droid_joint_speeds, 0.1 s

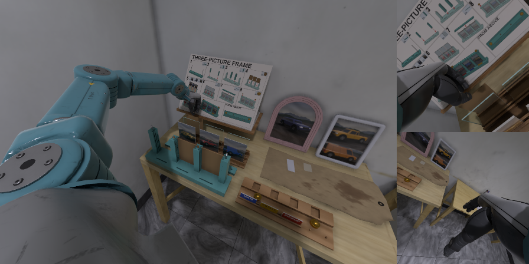R joints 63 90 -46 139 69 -73 53, 396 -334 283, 0 0 -100, 100 0 0, 96, tips 15 -12 123, 21 106 124, 4 106 125. L joints 102 75 -115 69 83 -31 22, 547 614 169, 9 3 -100, -94 -32 -10, 13, tips 15 -33 124, 21 -60 125, 4 -61 125. Torso joints 318. Base. Head 51 39. Camera 119 66 605, 49 60 -63, 77 -64 0

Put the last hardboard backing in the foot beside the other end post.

[0.00, 0.00, 0.00, 0.00, 0.00, 0.00, 0.00, 0.00, 0.000, 0.000, 0.000, 0.000, 0.000, 0.000, 0.000, 0.000, 0.000, -0.13, -0.01, -0.03, 0.00, -0.04, 0.16, 0.09, 0.87, 0.000, 0.000, 0.000, 0.000, 0.000, 0.000, 0.000, 0.000, 0.000, 0.000, 0.000, 0.000, 0.00, 0.00, 0.00]
